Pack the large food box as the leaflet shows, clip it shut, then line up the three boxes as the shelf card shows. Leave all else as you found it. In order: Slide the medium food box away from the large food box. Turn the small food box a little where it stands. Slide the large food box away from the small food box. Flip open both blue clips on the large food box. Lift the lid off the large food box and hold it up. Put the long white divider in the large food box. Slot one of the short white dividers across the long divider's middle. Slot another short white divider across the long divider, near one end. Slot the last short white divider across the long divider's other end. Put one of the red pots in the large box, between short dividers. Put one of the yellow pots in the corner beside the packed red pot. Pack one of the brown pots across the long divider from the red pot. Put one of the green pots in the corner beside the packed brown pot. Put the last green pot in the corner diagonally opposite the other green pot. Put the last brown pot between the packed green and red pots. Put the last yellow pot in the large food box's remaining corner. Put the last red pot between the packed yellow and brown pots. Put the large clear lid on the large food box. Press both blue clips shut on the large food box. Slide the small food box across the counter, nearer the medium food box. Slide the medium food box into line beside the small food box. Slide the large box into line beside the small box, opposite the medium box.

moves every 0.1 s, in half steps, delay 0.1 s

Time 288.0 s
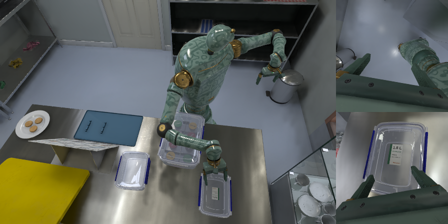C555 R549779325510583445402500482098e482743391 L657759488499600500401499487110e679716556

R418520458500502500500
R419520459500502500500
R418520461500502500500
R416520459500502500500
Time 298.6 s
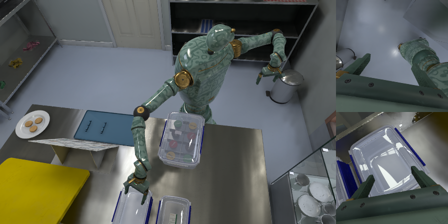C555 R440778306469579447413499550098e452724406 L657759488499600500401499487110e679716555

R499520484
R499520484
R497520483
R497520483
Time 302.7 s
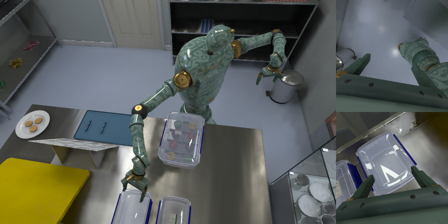C555 R440764310470580449413499549098e450721408 L657759487499600500401499487110e679716555

R519470603524492490500
R520486616530490487500
R523494622532490487500
R525498626532490487500e472466562
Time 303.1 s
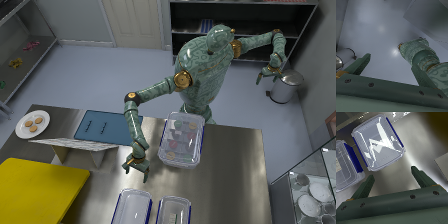C555 R445758332479590461410497544098e440711422 L657759487499600500401499487110e679716555

R523498627535490487500e476470564
R522496626535490487500
R523496627534488486500
R523492627534488486500
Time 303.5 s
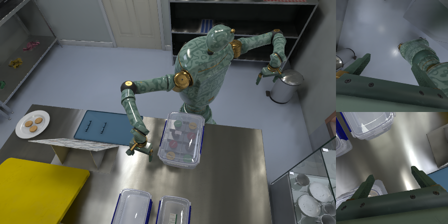C555 R451758360489598483407496536098e435703437 L657759487499600500401499487110e679716555

R522490629535490487500
R523488627535490487500
R523484627535490487500e502466561
R522480629535490487500
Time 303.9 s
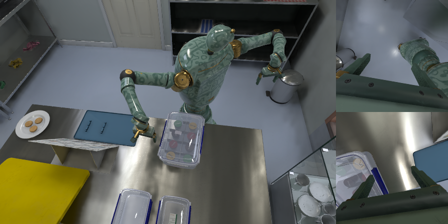C555 R456755387499600506404497528098e434695451 L657759487499600500401499487110e679716555

R522480620532490487500
R513486572520494491500
R504494524
hold
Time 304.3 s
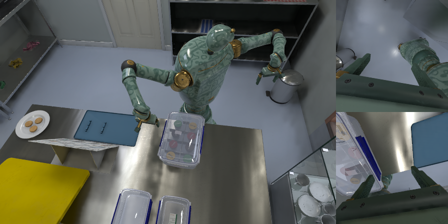C555 R460752407505597523402500522098e436688463 L657759488499600500401499487110e679716555

hold
hold
B501501500
B505505500
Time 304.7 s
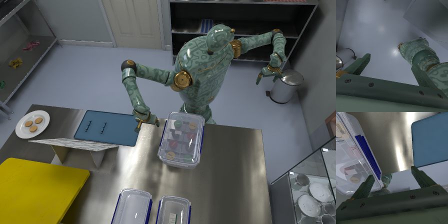C555 R460752407506597524402500522098e436688463 L657759487499600500401499487110e679716555

B510510500
R506498500 B516515500
B521520500
B524524500
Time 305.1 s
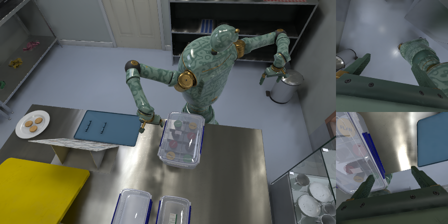C555 R467752406506597524402500522098e442688462 L664759486500600500401500487110e685716555

B528527500
B530528500
B530529500
B530529500
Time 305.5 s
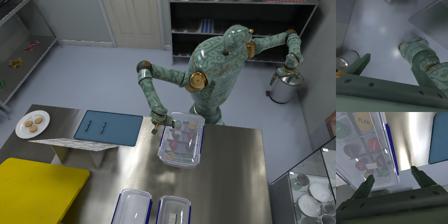C555 R485752403506597524402500522098e459688459 L682759483499600500401499487110e701716552

B528528500
B525525500
B522522500
B518518500
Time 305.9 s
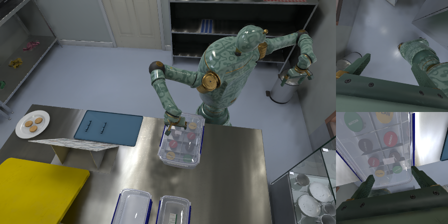C555 R502752401505597524402500522098e476688457 L698759481499600500401499487110e719716550

B513512500
B507506500
hold
hold
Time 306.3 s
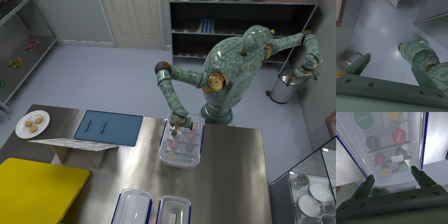C555 R508752400505597524402500522098e484688455 L705760480499600500401499487110e727716548

hold
hold
hold
hold
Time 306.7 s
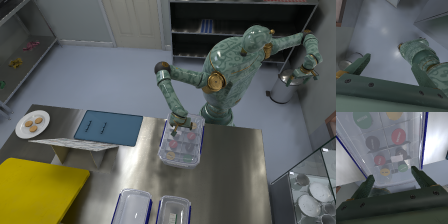C555 R508752400505597524402500522098e484688455 L705759480499600500401499487110e727716548

R503528497
R508556494500498500500
R510562493
R506554494
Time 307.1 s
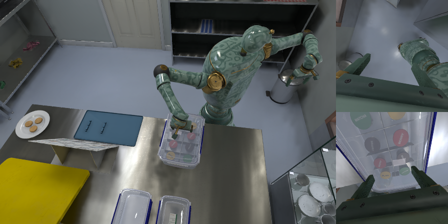C555 R509760399505597524402500521098e483691453 L704759480499600500401499487110e727716548

R501546499
R500538500
R500530500
R500524500
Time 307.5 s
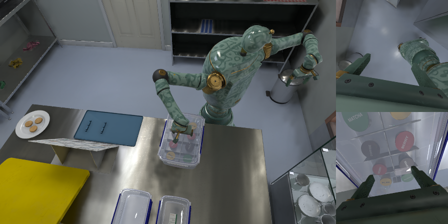C555 R509770399505597524402500521098e481696450 L704759480499600500401499487110e727716548

R499514501
R501514499
R514516491497500500500
R530516481494500500500e497518480
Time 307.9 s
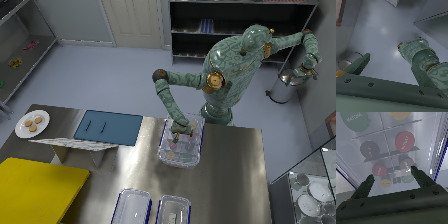C555 R509771398505597523402500521098e480697450 L705759480499600500401499487110e727716548

R539516472493498501500
R542516469493498501500
R541516473494500500500
R539516474493500501500
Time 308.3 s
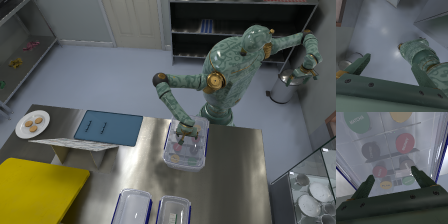C555 R517771393503598517402500521098e480699445 L705759480499600500401499487110e727716548

R539516472492498500500
R541514470492498500500
R547514467492498500500
R549514464492498500500
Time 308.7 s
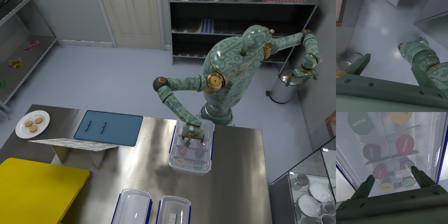C555 R525771387502599510402500521098e481700438 L704759480499600500401499487110e727716548

R554514460490498501500e511528443
R558514456489498500500
R559514454489498500500
R561514453489498500500
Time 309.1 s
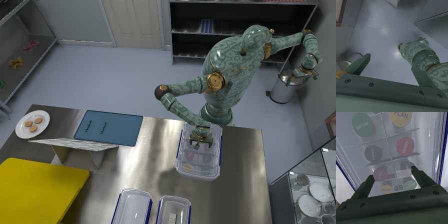C555 R536772378500600501402500520098e483705427 L704759480499600500401499487110e727716548

R558514450487498501500
R556514446487498501500
R555514445487498501500
R552514442486498500500
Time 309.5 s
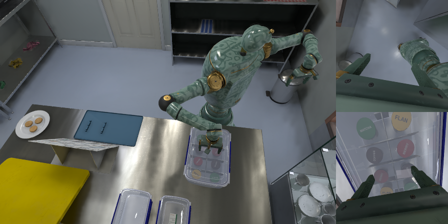C555 R548771368498600492402499520097e489711414 L704759481499600500401499487110e727716548

R548514440486498500500
R545514438486498500500
R542514435484498501500
R539514432484498501500
